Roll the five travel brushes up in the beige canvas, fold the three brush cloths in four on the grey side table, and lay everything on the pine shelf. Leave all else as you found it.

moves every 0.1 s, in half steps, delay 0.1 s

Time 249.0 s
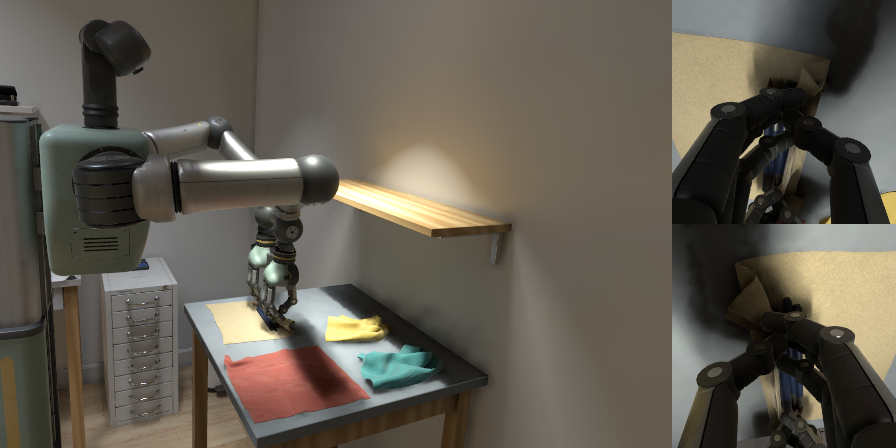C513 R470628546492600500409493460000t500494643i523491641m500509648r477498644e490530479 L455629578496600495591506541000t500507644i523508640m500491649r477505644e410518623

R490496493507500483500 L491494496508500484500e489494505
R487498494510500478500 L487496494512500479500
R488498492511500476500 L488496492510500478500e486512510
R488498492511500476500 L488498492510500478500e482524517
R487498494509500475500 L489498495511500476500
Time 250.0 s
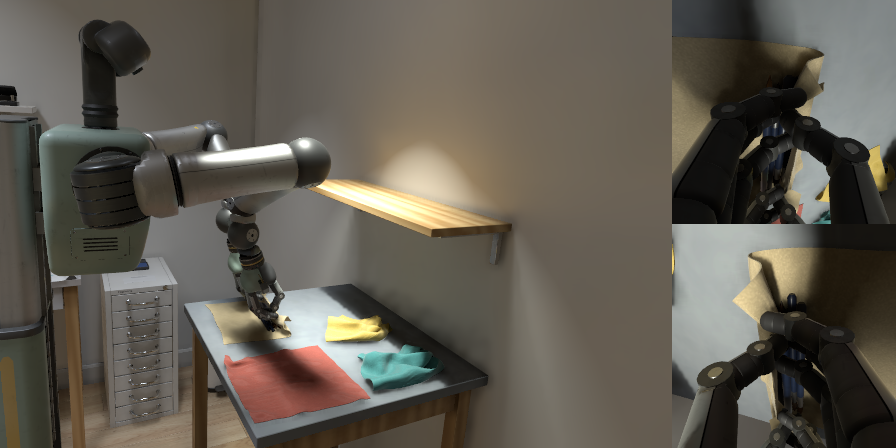C513 R465628544532593517415536462000t500494643i523491641m500509648r477497643e485523486 L451629575533594511586465538000t500505643i523508640m500490649r477507643e406522627

R491500496509500479500e470486542 L490500493510500481500e508542503
R490502493509500482500e463480545 L491502496509500482500e507536500
R493500496507500486500e469484537 L493500496507500486500e513518494
R493500496504500491500 L493502496505500489500e516510494
R498500496502500494500 Le507504497
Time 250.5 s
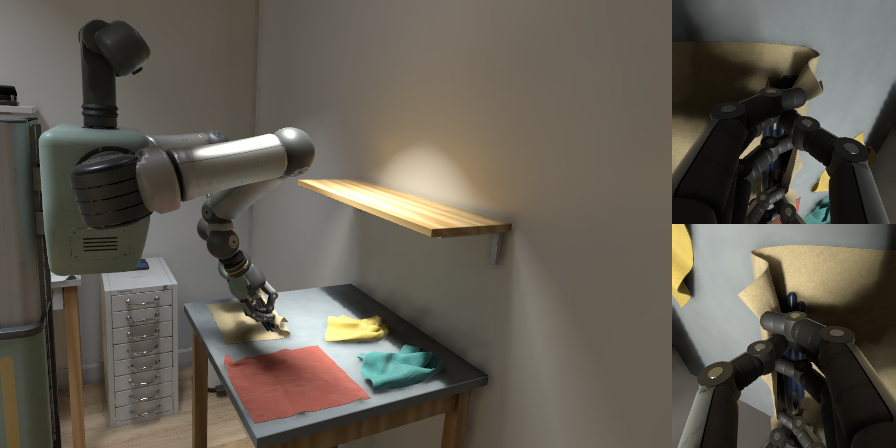C513 R464629544546586524422552465000t500495643i523491641m500509648r477496643e477519498 L449629575548586517579449535000t500505643i523508640m500489649r477507643e408529626

hold
R499498497
hold
R498498496
R498500496498500506500 L498498496499500504500
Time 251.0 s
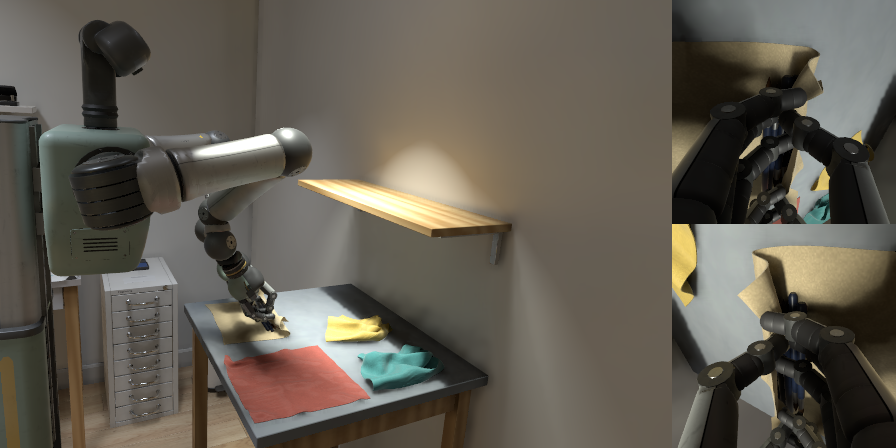C513 R464629544547585524423553465000t500495643i523491641m500509648r477496643e476519500 L449629575549585518578448534000t500505643i523508640m500489649r477507643e409529625

R496502495497500512500 L496500495496498509500
R497502493496502514500 L496500495495498511500
R498500496497500512500 L496500495495500511500
R497498498497500508500
hold
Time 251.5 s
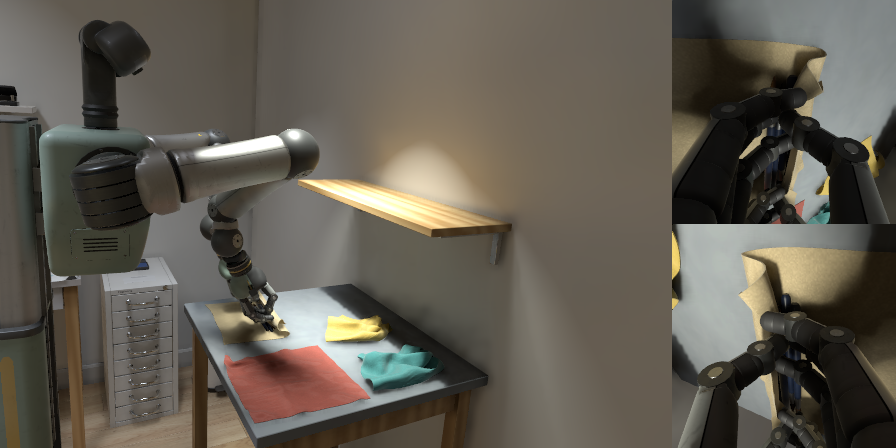C513 R463629544539590521418544464000t500495643i523491641m500509648r477496643e479519495 L449630574542590515582456536000t500505643i523508640m500489649r477507643e408528626

hold
hold
Rt500518489m500481492r500497498 Lt500482489i500499501m500521490r500504497
Rt500506495i500511503m500492495r500507501 Lt500494495i500489504m500510494r500492501
Rt500487501i500526506m500509498r500523504 Lt500513501i500476506m500493497r500476504
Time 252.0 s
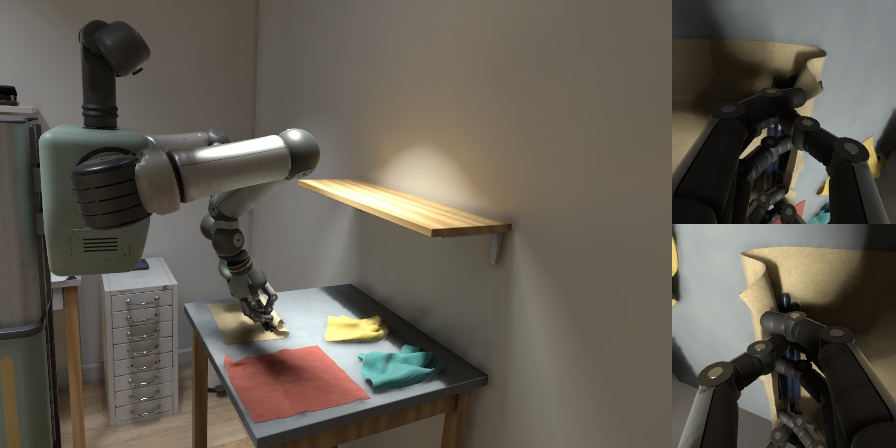C513 R463629544538590521418544464000t500495643i523491641m500509648r477496643e480519494 L449630574542590515582456536000t500505643i523508641m500489649r477507643e408528626

Rt500476502i500531505m500516498r500528504 Lt500524502i500472505m500486497r500472503
Rt500473503m500519499r500524503 Lt500528503m500482498r500476502
Rt500481502i500518501m500514500r500516501 Lt500519502i500482501m500486500r500481501
Rt500491501r500508500 Lt500509501
Rt500498500m500502500
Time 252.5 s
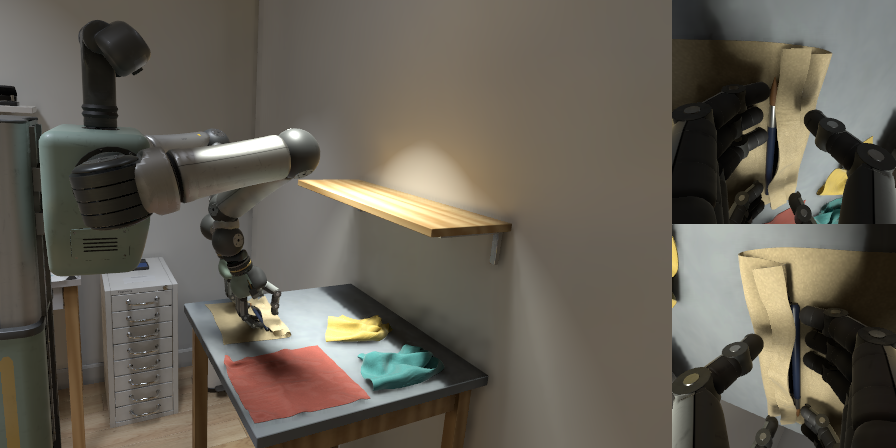C513 R463629543538590521418544464038t500471645i523524646m500527646r477526647e480519494 L449630574542590515582456536038t500528645i523477646m500473646r477477646e408528626

hold
Lr500499500
hold
hold
hold
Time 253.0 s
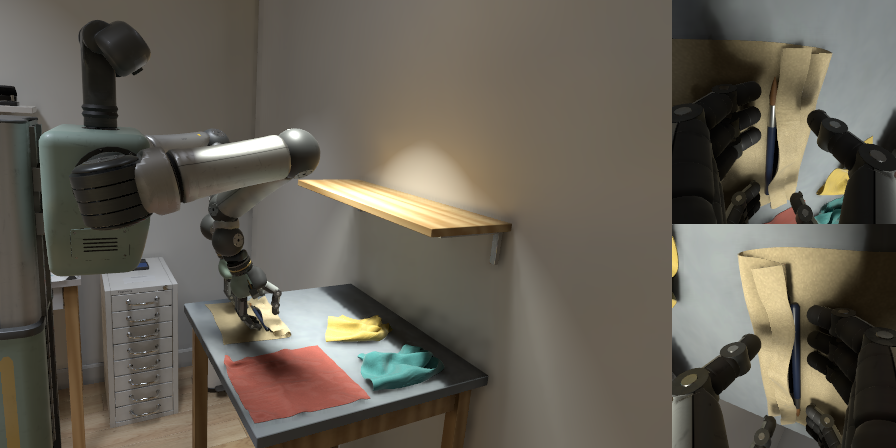C513 R463629543538590521418544464040t500470645i523528647m500528646r477528647e480519494 L449630574542590515582456536040t500530645i523472646m500472646r477472647e408528626

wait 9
R501500496
hold
hold
R502496497499500504500t500499500i500501500m500501500r500501500 L501496498498500503500i500499500r500499500
R504492498496500509500t500495500i500505500m500504500r500505500 L503492499496500509500t500504500i500496500m500496500r500496500
R504488501494500513500t500492500i500508500m500508500r500508500 L504488501493500514500t500507500i500492500m500492500r500492500
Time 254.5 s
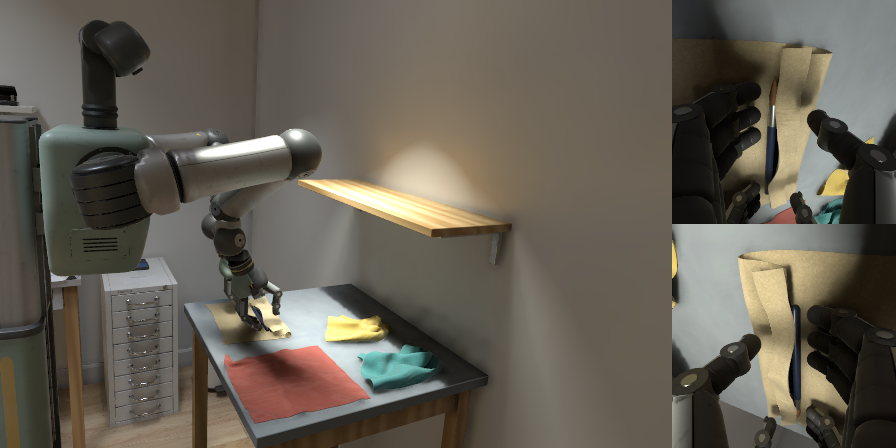C513 R463629543537591520417542463040t500470645i523528647m500528646r477528647e481519493 L449630574540591514583458537040t500530645i523472646m500472646r477472647e407528627

R506486502493500517500t500489500i500511500m500511500r500511500 L506486502491500518500t500511500i500490500m500489500r500490500
R506486502492500519500t500488500i500512500m500512500r500512500 L506486502492500519500t500512500i500488500m500488500r500488500
R507488500492500519500t500487500i500512500m500512500r500512500 L508486503492500519500t500513500i500488500m500488500r500488500
R506488499492500519500t500487500i500512500m500512500r500512500 L506488502492500519500t500513500i500488500m500488500r500488500
R506488499492500519500t500487500i500512500m500512500r500511500 L506488502491500518500t500513500i500488500m500488500r500488500
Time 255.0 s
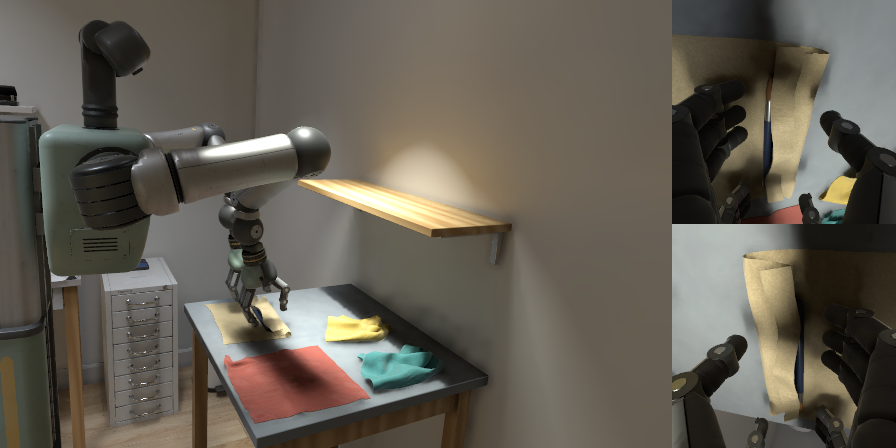C513 R465626544521597514411525461069t500456645i523543647m500543647r477543647e485518485 L450626575524597507588475540068t500543645i523457647m500457647r477457647e404524628

R506488502492500516500i500508500m500508500r500508500 L506488502492500516500
R504490501493500514500 L503490502495500516500
R504492498495500511500 L502492501497500512500
R504494498497500508500 L504492498497500508500
R501496498499500504500 L502494497498500503500
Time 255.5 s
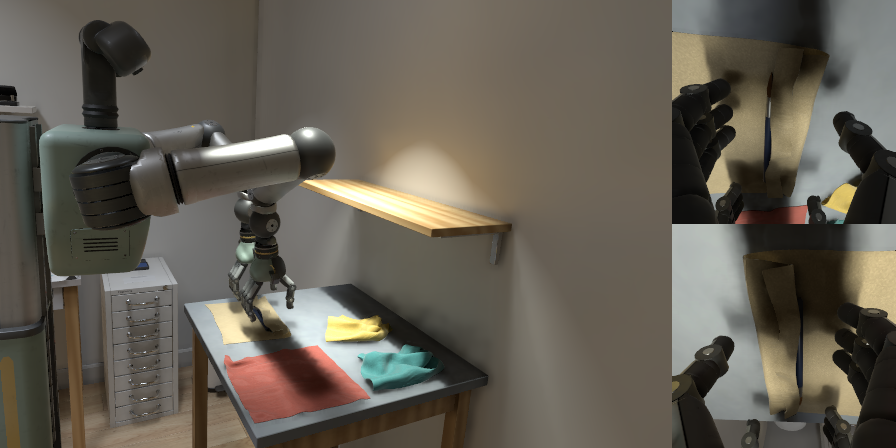C513 R466624544508599507409510460089t500446645i523552647m500552647r477553647e487518480 L451624576511599501591490541089t500554645i523448647m500447647r477448647e404521628

hold
R498498499500500500500
hold
R499498497
hold
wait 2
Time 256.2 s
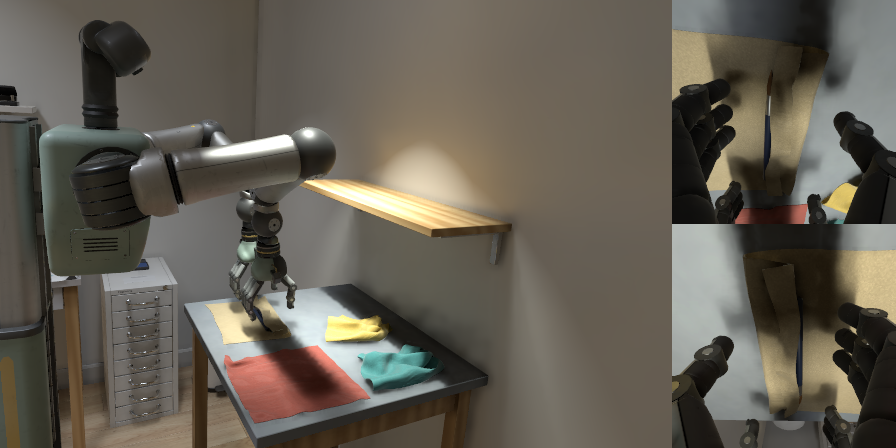C513 R466623544507600507409509459089t500445645i523552647m500552647r477553647e488518480 L452624576510600500591491541089t500554645i523448647m500447647r477448647e404521628

Lt500502500i500497500m500499500r500497500
Lt500507501i500488499m500494501r500484499
Lt500511502i500467494m500486501r500470495
Lt500518500i500460488m500482500r500459486
Lt500514500i500467487m500485499r500464483
Lt500509499i500481489
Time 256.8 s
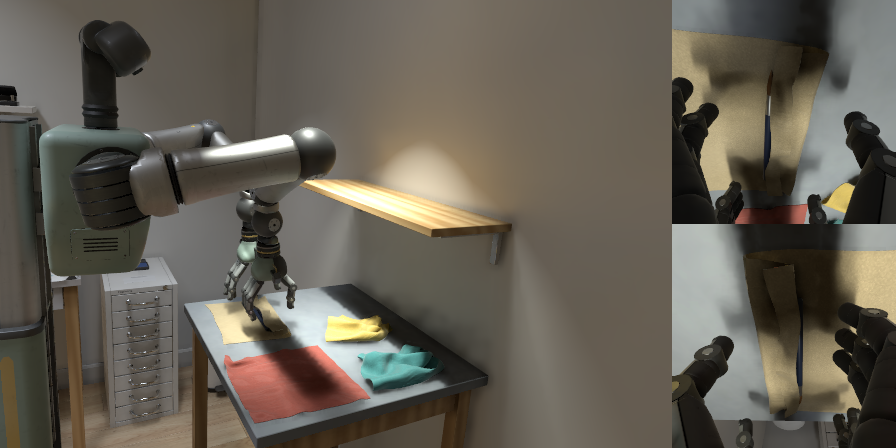C513 R466623544507600507409509460089t500445645i523552647m500552647r477553647e487518480 L452624576510600500591491541112t500564647i523420643m500435648r477420643e404521628

Lt500506499i500491493
Li500493494r500497497
Lt500503499i500495496
Rt500499500i500503500m500502500r500503500 Li500497498
Rt500493502i500516499m500507501r500516499
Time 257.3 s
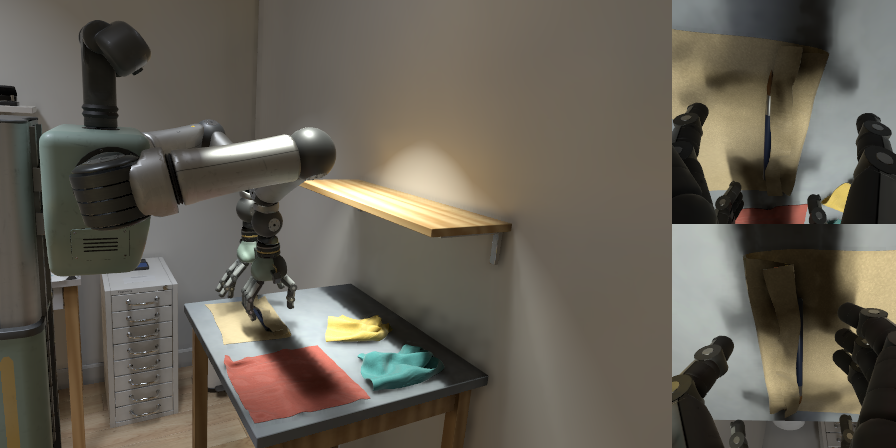C513 R466623544507600507409509460089t500445645i523553647m500552647r477553647e488518480 L452624576510600500591491541126t500575645i523398629m500426646r477398630e404521628

Rt500486502i500530495m500514501r500530494
Rt500483501i500541486m500518500r500541487
Rt500485499i500536483m500515499r500536483
hold
hold
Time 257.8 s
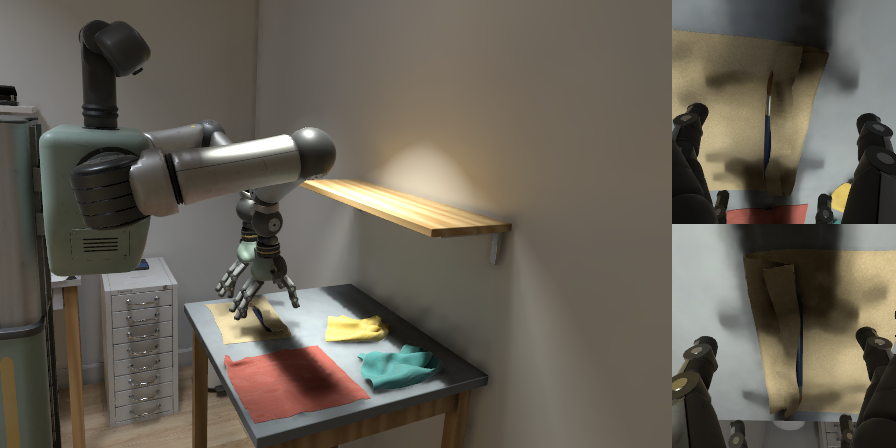C513 R466623544507600507409509460126t500428646i523596634m500572647r477598634e488518480 L452624576510600500591491541126t500575645i523398629m500426646r477398629e404521628

Rt500497499r500504496
Ri500501499
Rt500503500m500496500 L498498499499500502500t500497500m500504500
R501498496499500502500t500507500m500492500 Lt500493500m500508500
R502498494t500510500m500490500 L499498502501500503500t500490500m500510500
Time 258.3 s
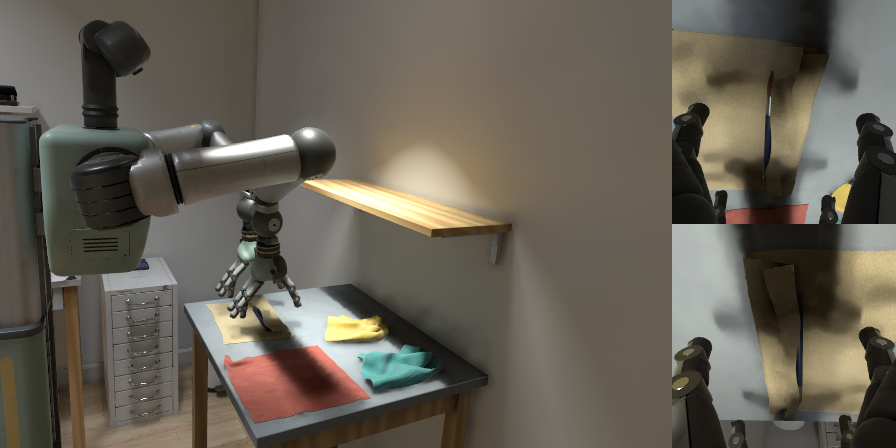C513 R466623544507600507409509459126t500426645i523602630m500572647r477599633e488518480 L451624576509600500591492541126t500574645i523398629m500428647r477398629e404521628

R504498493499500502500t500511500m500489500 L499498504501500503500t500489500m500511500
R504498493498500503500t500510500m500489500 L499498504501500503500t500490499m500511500
R504498493498500503500t500508500m500489500 L499498504499500504500t500492500m500511500
R502498494496500502500t500506500m500489500 L499498504499500504500t500494500m500511500
R503498492496500502500t500506499m500489500 L499498504501500503500t500494500m500511500
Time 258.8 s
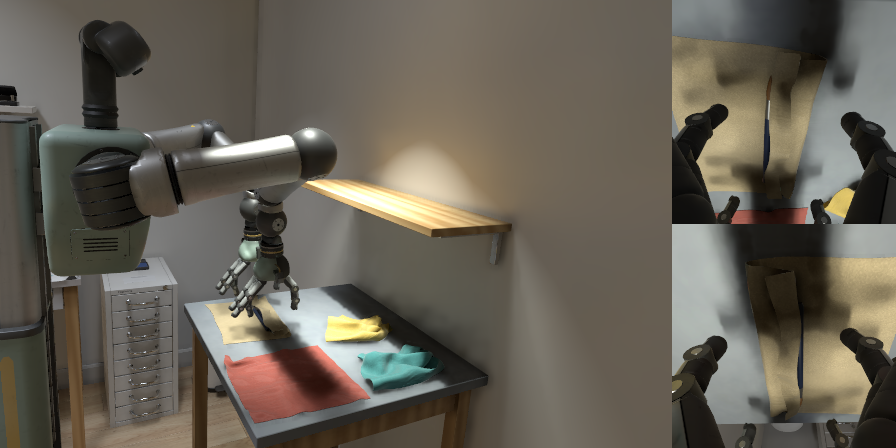C513 R467623543504600505409506459098t500440646i523602629m500555647r477599633e488518479 L452624578506600500591495541097t500560645i523398629m500445647r477398629e404521628

R504498493t500506499m500488500 L499498504501500503500t500494499m500512500
R504498493499500502500t500507499m500488500 L499496504499500504500t500493499m500512500
R503498495498500503500t500508500m500488500 L501496503t500492499m500512500
R503498495t500509500m500488500 L501498503501500503500t500491500m500512500
R502498494499500502500t500509500m500488500e499498502 L499498504501500503500t500491500m500512500
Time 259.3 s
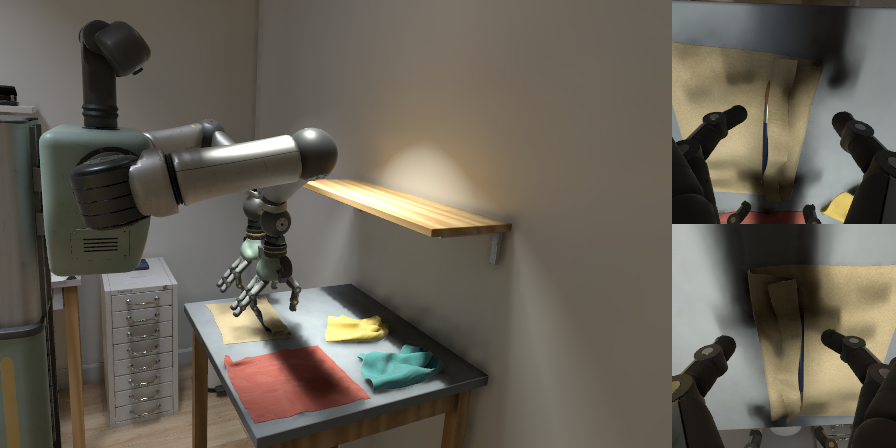C513 R469623542502600502409503459072t500449645i523602629m500539647r477599633e488518478 L452624579503600499591498541072t500551645i523398629m500462647r477398629e404521628

R503498492498500503500t500509500m500488500e499496502 L499498504501500503500t500490500m500512500
R503498492t500509500m500488500 L498498503501500503500t500491500m500512500
R504500493499500502500t500509500m500488500 L499500502t500491500m500512500
R503500495499500502500t500510500m500488500 L501498503499500502500t500490500m500512500
R503498495t500511500m500488500 L499498504t500489500m500512500
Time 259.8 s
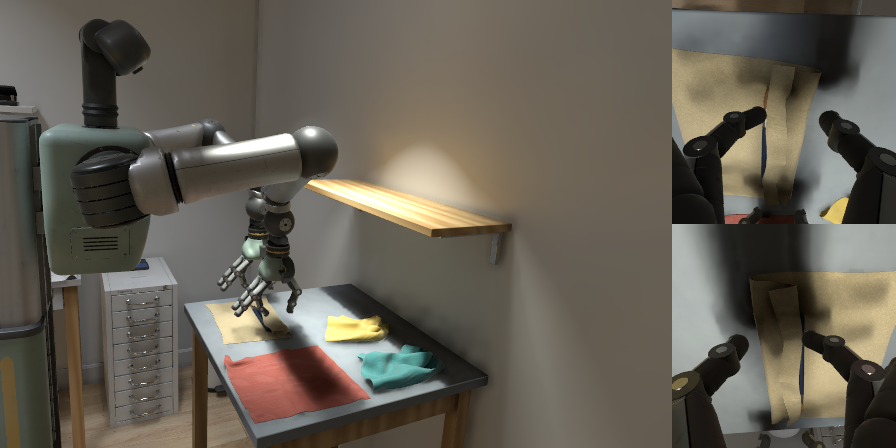C513 R470623541500600501409500459044t500460645i523602629m500522647r477599633e488517478 L452624581500600499591500541043t500539645i523398629m500479647r477398629e404521627

R502498494499500502500t500512500m500494500 L499498504501500503500t500488500m500506500
R503498492t500512500m500495500 L499498504501500503500t500488500m500505500
R504498493499500502500t500512500 Lt500488500
R503498495t500513500 L501498503t500488500
R502498494t500513500 L499498504501500503500t500488500
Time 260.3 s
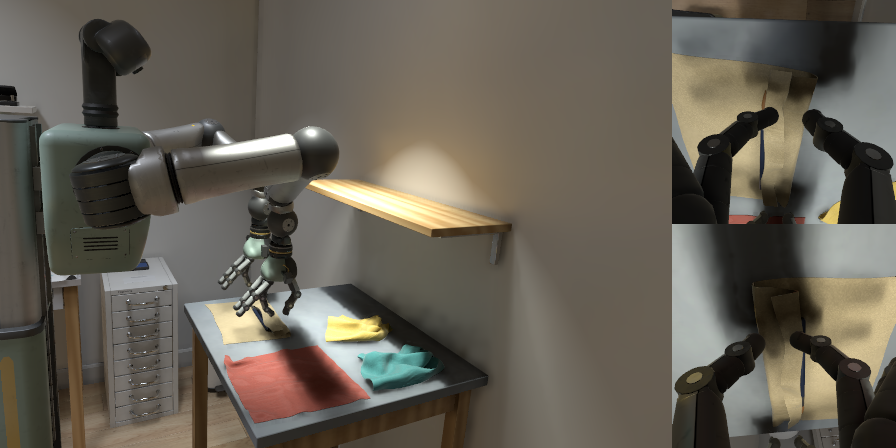C513 R471623540498600500409498459019t500476645i523602629m500512647r477599633e489517477 L452624582499600499591502541018t500524645i523398629m500488647r477398629e404521628

R502498494499500502500t500506498i500499501m500490496r500503497 L498498503t500495498i500501501m500509496r500501501
R503498495t500501500i500500499m500499500r500504497 L499498502t500499500i500499500m500500499r500499500
R503500495t500502500m500501500 L498498503t500498500m500499500
R502500494t500505499i500500499m500497499 L499498504t500497499i500501500m500502499r500501500
R502498494t500512495i500498502m500485492r500499501 Lt500489496i500503503m500515493r500504503
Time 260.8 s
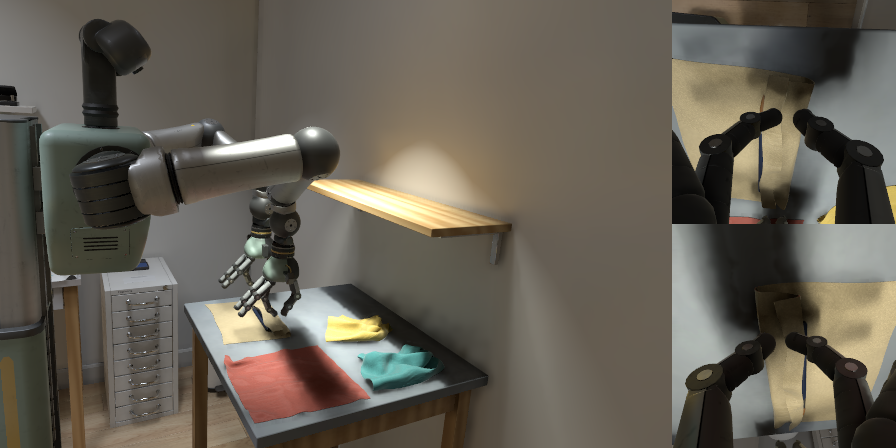C513 R472623539497600499409497459008t500484645i523601629m500510646r477601630e489517476 L452624584497600499591503541009t500517645i523398629m500490646r477397629e403521628

R502498494t500502500i500501500m500502500r500501499 L499498502t500499500i500499499m500498501r500499499
R502500494m500506502 L499500502m500496502
R502500494 L499500504t500501502m500491504
R502500494m500504502r500502498
R503502495 L499502502r500497497
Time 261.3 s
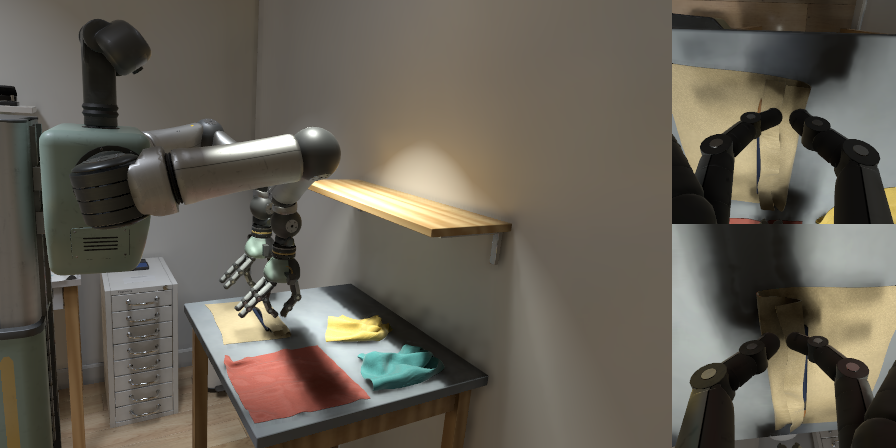C513 R472623538497600499409497459005t500487645i523603629m500510646r477601631e489517475 L452624585497600499591503541006t500514645i523398629m500490646r477400631e403521628

R503504495 L499502502m500499500
R502504494 L498504503
R502502494 L498504503r500497497
R502504494 L499504502
R501504496 L501504503
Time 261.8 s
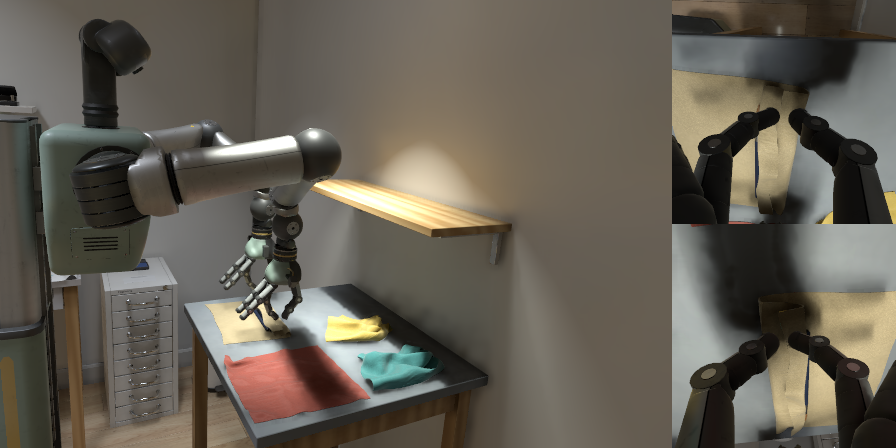C513 R473624537497600499409497459007t500487645i523603629m500511647r477601631e490518474 L452625587497600499591503541007t500513645i523397629m500489646r477400631e402521629

R502504497 L501504503
R503504495 L499504502
R502506494 L499504502
R501504496 L499504502
R499502497
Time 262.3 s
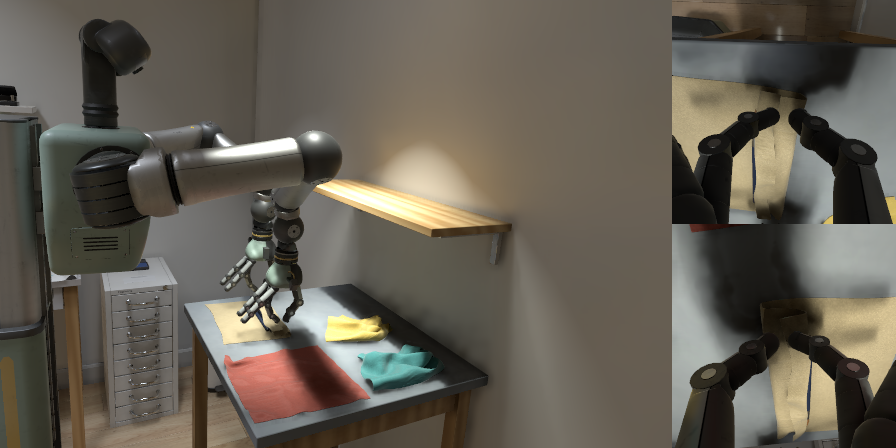C513 R474626536497600499409497459007t500487645i523603629m500511647r477601631e490519474 L452627588497600499591503541007t500513645i523397629m500489646r477400631e402522629

R499502497 L498500499
L499500497
R499500497 L499500497
hold
hold
hold
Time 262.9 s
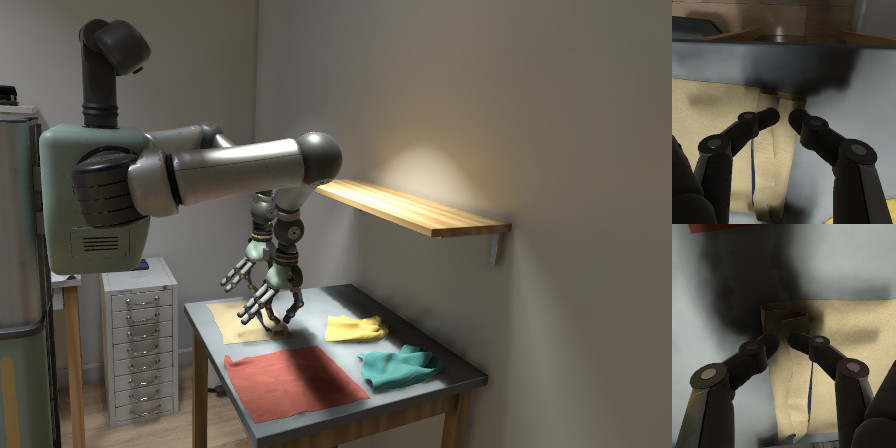C513 R474627536497600499409497459007t500487645i523603629m500511647r477601631e490520474 L452627588497600499591503541007t500513645i523397629m500489646r477400631e402523629

R499502497 L498502499
R499506497 L498506499
R499508497 L499508497
R498510499 L499508497e508500496
R497510498 L499510497
R498510496 L498510499
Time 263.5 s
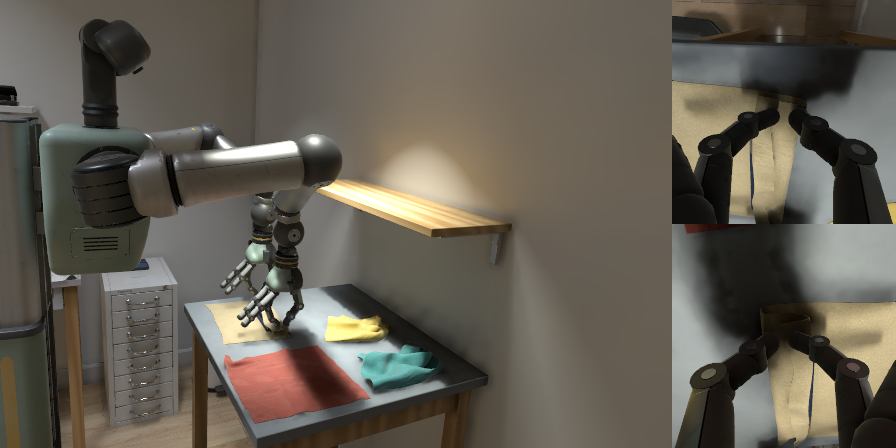C513 R474629536497600499409497459007t500487645i523603629m500511647r477601631e491521474 L452629588497600499591503541007t500513645i523397629m500489646r477400631e403523629

R499510497 L498510499
R501510498 L499508497
R499508497 L498508496
R498506496 L498506496
R498504496 L499504497
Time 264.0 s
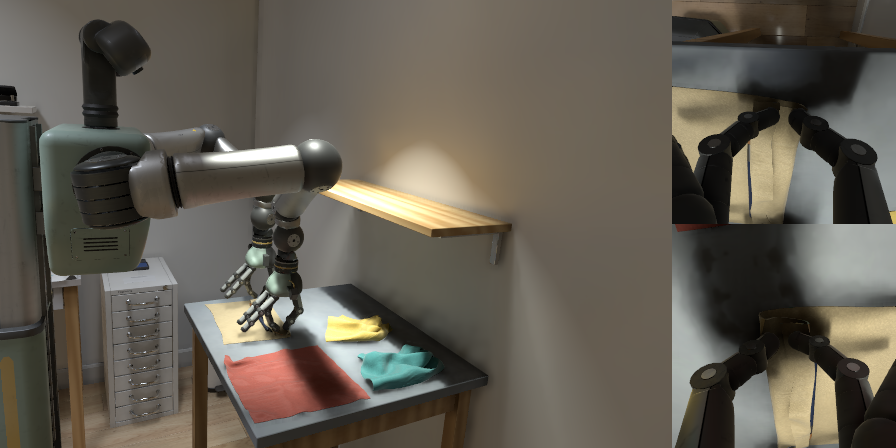C513 R474632536497600499409497459007t500487645i523603629m500511647r477601631e491523475 L452632588497600499591503541007t500513645i523397629m500489646r477400631e403525628

R499502497
L498500499
hold
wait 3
R498502499 L499500497
L499502497
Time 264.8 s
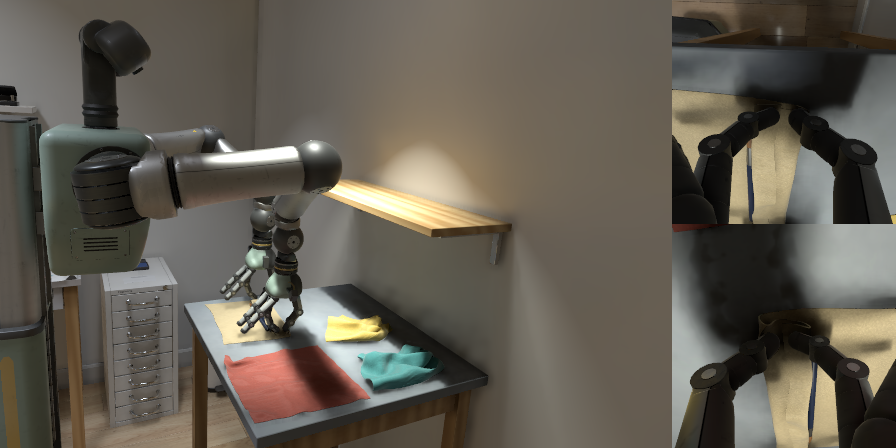C513 R474633536497600499409497459006t500487645i523603629m500511647r477601631e491524475 L452633588497600499591503541007t500513645i523397629m500489646r477400631e404525628

R499500497
Rt500499501 L498502499
R499500497
hold
R499502497
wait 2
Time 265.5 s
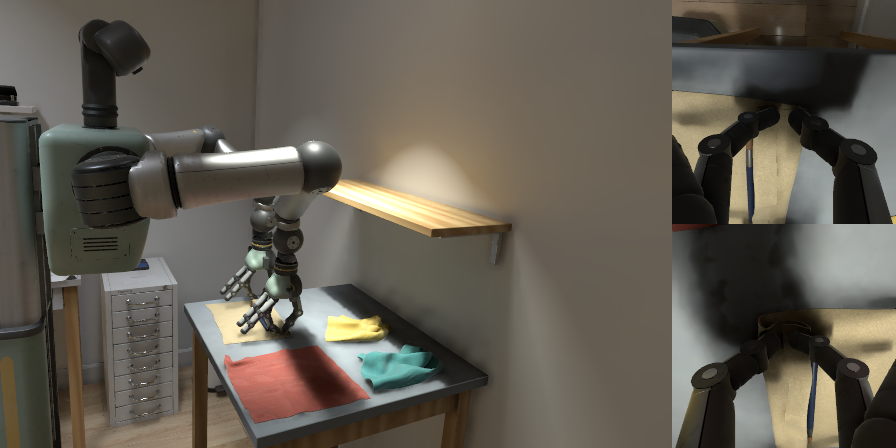C513 R474633536497600499409497459006t500488645i523603629m500511647r477601631e491524475 L452634588498600499591503541007t500513645i523397629m500489646r477400631e404526628

Rt500498501 Lt500501500m500499501
R497500498t500494501m500504500 L498502496t500505500m500495501
R495502497t500489501m500507500 L493502496t500509500m500490501
R493502496t500484501m500510500 L492500495t500514500m500485500
R492500495t500481500m500512500 L492500495t500519500m500480500
R493498496t500479499m500516501 L493500496t500522499m500477500
R493500496t500479498m500513500 L492500495t500515500m500478499
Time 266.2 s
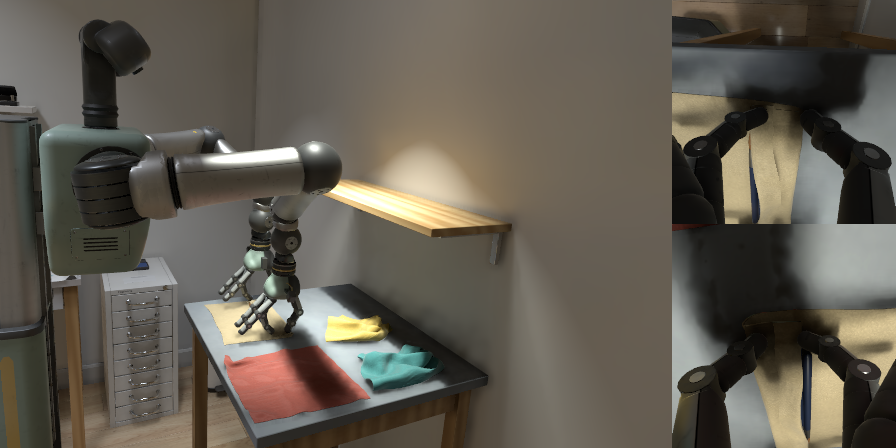C513 R473633536497600499409497459031t500473646i523603629m500521647r477601631e491524475 L451634587497600499591503541033t500526645i523397629m500476646r477400631e403526629

R493500496t500483498 L492500495t500505500m500483499
R493500496t500489498 L493500496m500489499
R493500493t500495499 L493500496t500497501m500495500
R492500495t500507501 L492500495m500499501
R493500496t500510501 L492502495t500498500m500503501
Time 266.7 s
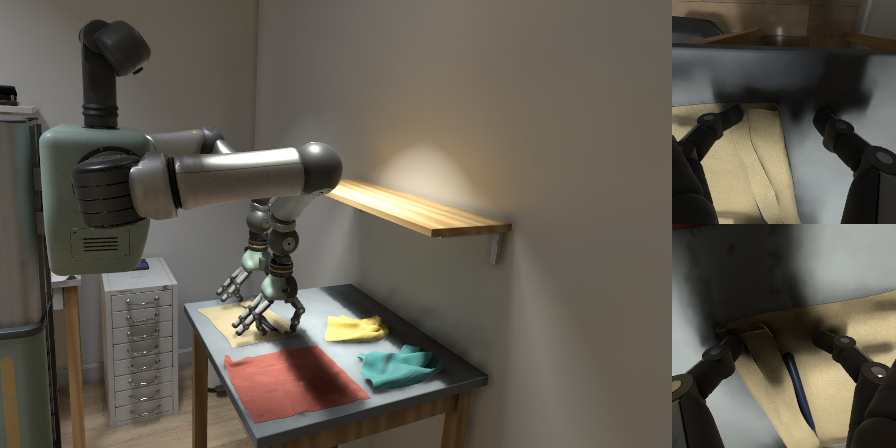C513 R471634535497600499409497459060t500455643i523603629m500532647r477601631e491524475 L450634587498600499591503541061t500535645i523397629m500457645r477400631e403526629

R493502496t500510501 L491502496m500505501
R492502495t500509501 L491502496m500506501
R492502495t500508501 L492502495m500507501
Lt500499500m500507501
R496504495t500505500 L497502498m500506501
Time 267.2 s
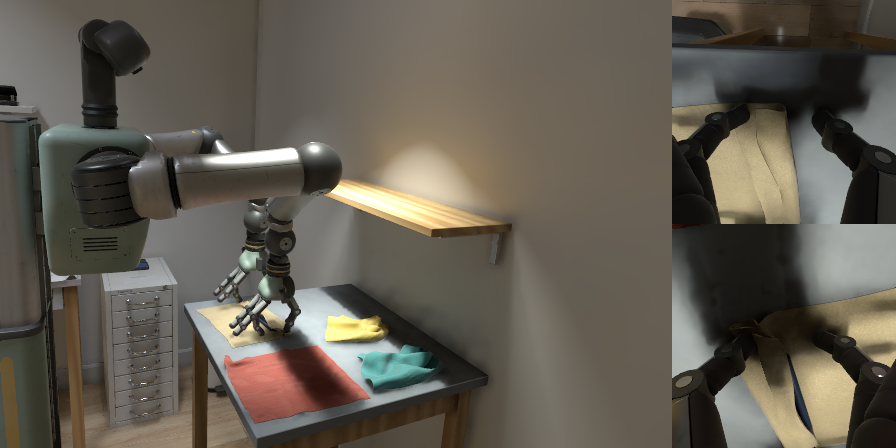C513 R470633534498600500409498459049t500466645i523603629m500532647r477601631e491524475 L448634586497600499591503541053t500534645i523397629m500463646r477400631e402526629

Lt500499500m500506501
R498504496
Lm500505501
hold
Rt500501500 Lt500501500
Lm500503500
Rt500500501
Lm500502500
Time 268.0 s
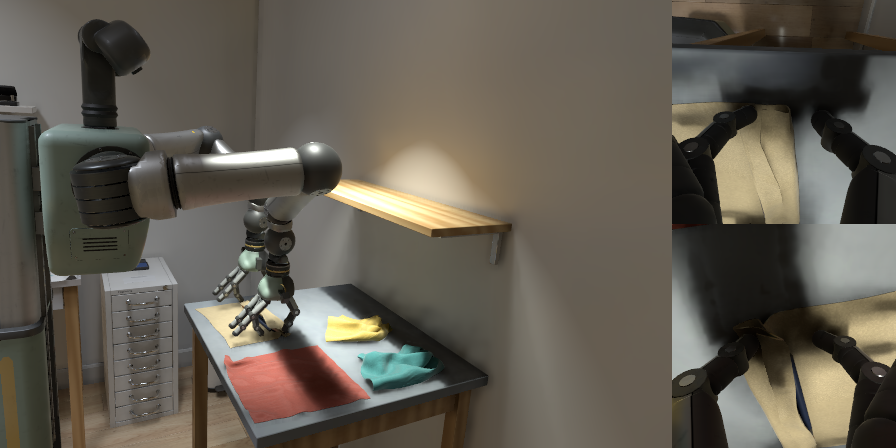C513 R470633534498600500409498459046t500468645i523603629m500532647r477601631e491524475 L447634586497600499591504541047t500534645i523397629m500469647r477400631e402526629

Rt500499501
R499500497500500500500
Rt500499500 Lm500501500
R501500496499500502500t500499500
R503498495t500498500 Lm500500501
R503496495
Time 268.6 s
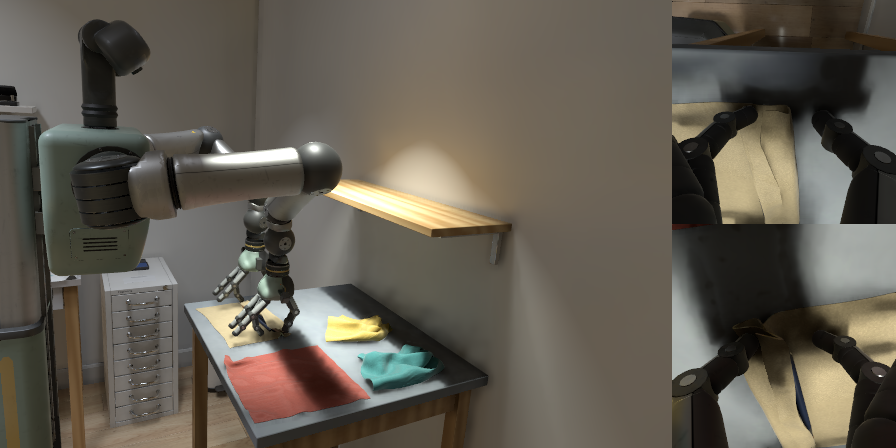C513 R470633534498600500409498459047t500468645i523603629m500532647r477601631e491524474 L448634586497600499591503541047t500534645i523397629m500469646r477400631e402526629

R503496492
R501498491
R501498491
R501498491 Lm500499500
R500498493
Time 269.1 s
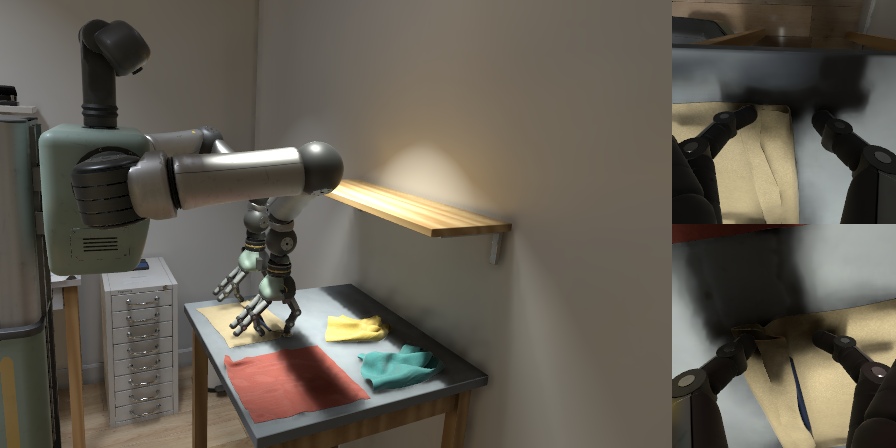C513 R471633533497600499409497459048t500466645i523603629m500532647r477601631e492524473 L448634586497600499591503541047t500534645i523397629m500469647r477400631e402526629

R497500493
R494500494
R494498494
R492498495
R491498496 Lt500499500
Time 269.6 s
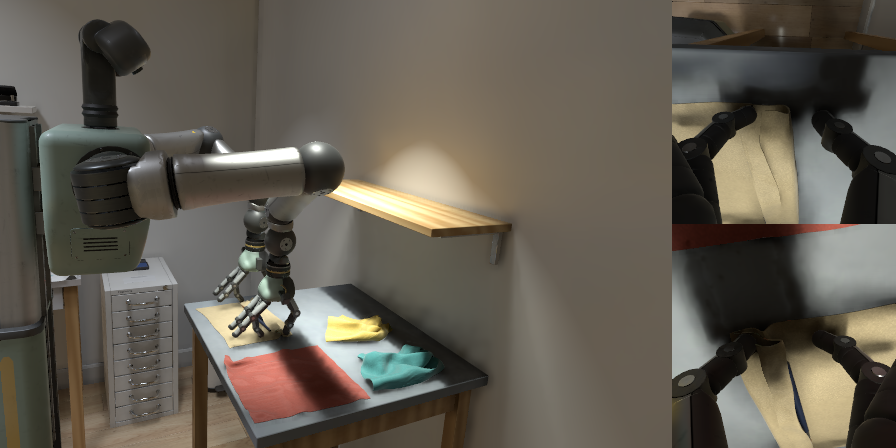C513 R470633531497600499409497459048t500466645i523603629m500532647r477601631e492524472 L448634586497600499591503541048t500534645i523397629m500468646r477400631e402526629

R492498497
R492496497
R493496496 Lm500499501
R493496496
R495498497
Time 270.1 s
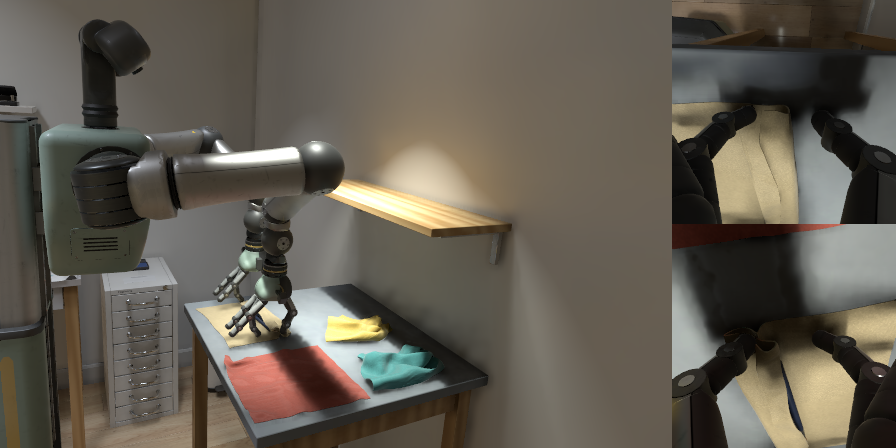C513 R468632531498600499409497459048t500466645i523603629m500532647r477601631e492524472 L448634586497600499591503541048t500534645i523397629m500468646r477400631e402526629

hold
Lt500501500
R498498499
hold
hold
hold
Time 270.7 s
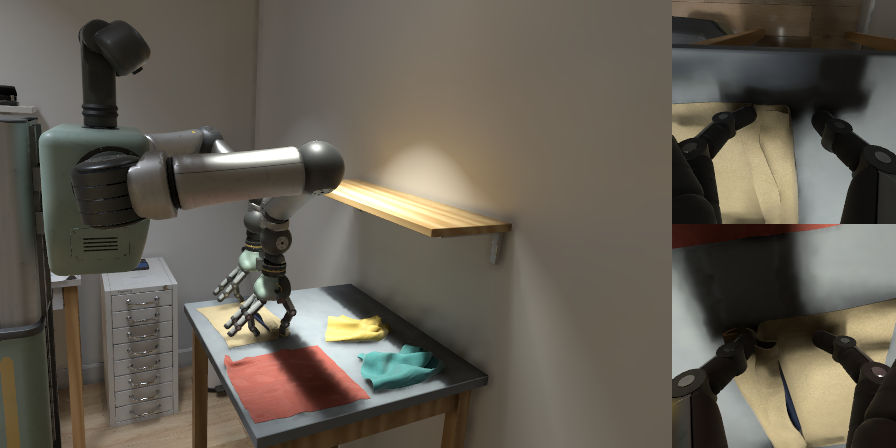C513 R468632530497600499409497459048t500466645i523603629m500532647r477601631e492524472 L448634586497600499591503541048t500534645i523397629m500468646r477400631e402526629

hold
R497498498
R493498496
R491496496 Lm500498501
R491496496
R489496495
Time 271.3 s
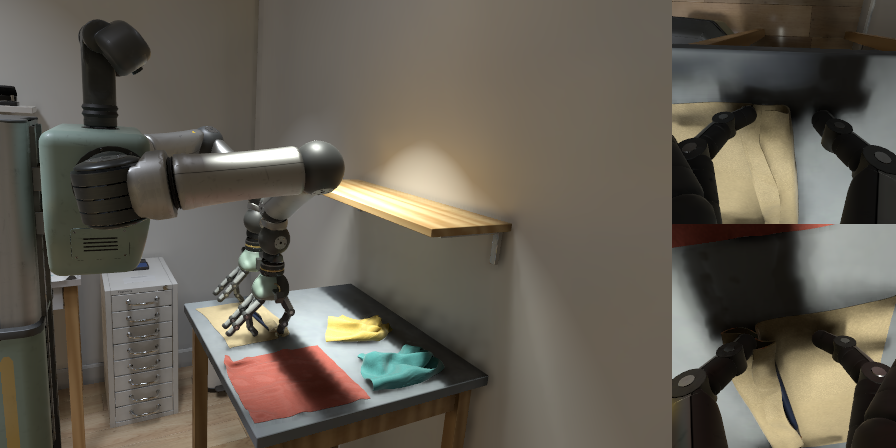C513 R466632530498600499409497459048t500466645i523603629m500532647r477601631e492523472 L448634586497600499591503541048t500534645i523397629m500468646r477400631e402526629

R489496495
R491494496
R492492497
R492490497
R491492496
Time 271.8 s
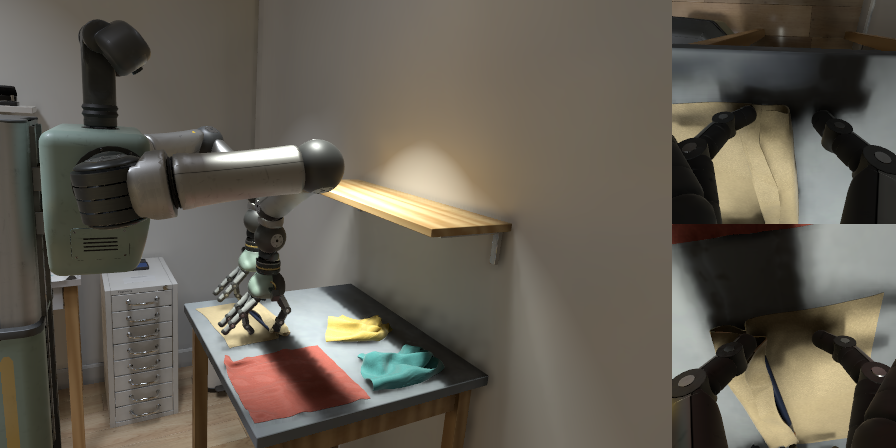C513 R464630530498600499409497459048t500466645i523603629m500532647r477601631e492523472 L448634586497600499591503541048t500534645i523397629m500468646r477400631e402526629

R492492497
R495494497
R495494497
hold
R497496498
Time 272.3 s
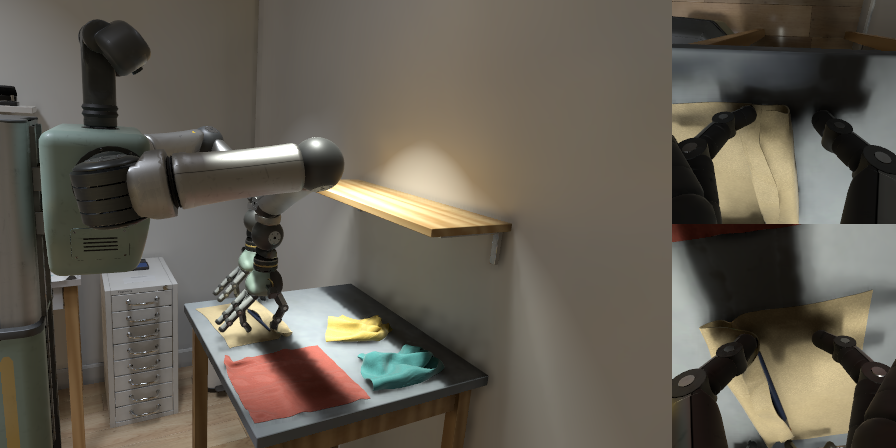C513 R462629529498600499409497459048t500466645i523603629m500532647r477601631e492522472 L448634586497600499591503541048t500534645i523397629m500468646r477400631e402526629

hold
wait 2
R496500502
R494500506
R489500510
R488500511
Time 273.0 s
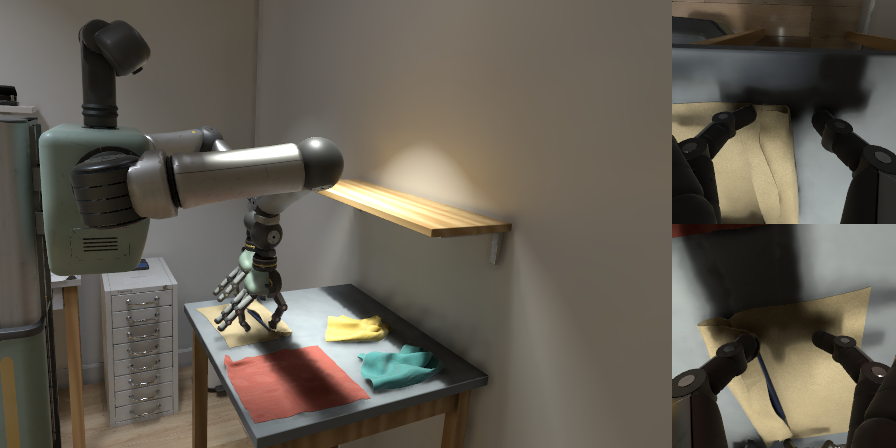C513 R462629530497600499409497459048t500466645i523603629m500532647r477601631e491522473 L448634586497600499591503541048t500534645i523397629m500468646r477400631e402526629

R485502512 Lm500498502
R485502512
R487500513
R487500513 Lm500497501
R487500513
